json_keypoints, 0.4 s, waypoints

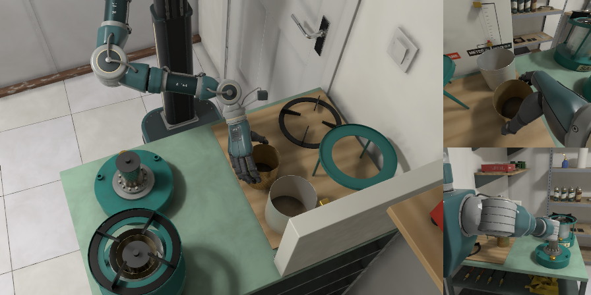R 652 14 97, 34 49 -80, 80 -59 -2, 96, tips 15 -17 121, 21 111 121, 4 111 123, -13 112 119, -28 109 99. Base. Camera 1228 -383 1212, -50 23 -84, 38 92 3
{"arm": {"points": [611.6, -44.7, 193.3, 605.8, 48.7, 98.4, 699.0, -20.2, 95.7], "thumb": [15.0, -17.4, 120.6], "index": [20.8, 110.9, 121.3], "middle": [4.0, 111.3, 122.8], "ring": [-12.6, 112.0, 119.0], "little": [-28.2, 109.1, 98.9]}, "base": [0.0, 0.0, 0.000]}

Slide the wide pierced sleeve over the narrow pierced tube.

{"arm": {"points": [611.7, -44.4, 193.6, 607.8, 47.7, 98.7, 697.4, -18.5, 96.1], "thumb": [15.0, -14.0, 123.0], "index": [20.8, 105.3, 124.5], "middle": [4.0, 102.3, 125.4], "ring": [-12.5, 102.9, 121.5], "little": [-28.2, 104.1, 101.9]}, "base": [0.0, 0.1, 0.000]}
